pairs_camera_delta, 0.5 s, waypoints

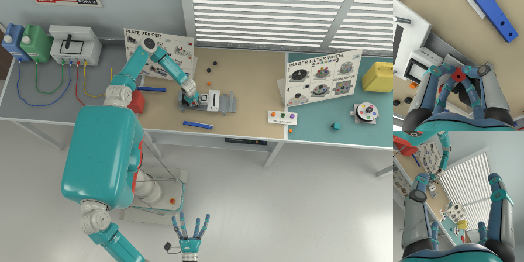R -23 336 1245, 1 -92 40, 91 -16 -39, 126, tips 0 -73 123, 72 0 123, 0 72 123, -72 0 123. L -17 -171 1916, 13 32 94, -26 92 -28, 20, tips 0 17 122, 16 0 123, 0 -16 123, -17 0 122. Base. Camera 1814, -6 -33 -94

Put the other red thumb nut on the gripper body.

R: position x=+1 y=+0 z=+0 | L: position x=+1 y=+2 z=+0 rotation rx=+8.6 ry=+21.6 rz=+61.0 grip=-15 thumb thumb_x=+0 thumb_y=-17 thumb_z=-10 index index_x=-23 index_y=+3 index_z=-14 middle middle_x=+3 middle_y=+24 middle_z=-14 ring ring_x=+21 ring_y=+3 ring_z=-12 | base forward=+0 left=+0 turn_left=+0.0
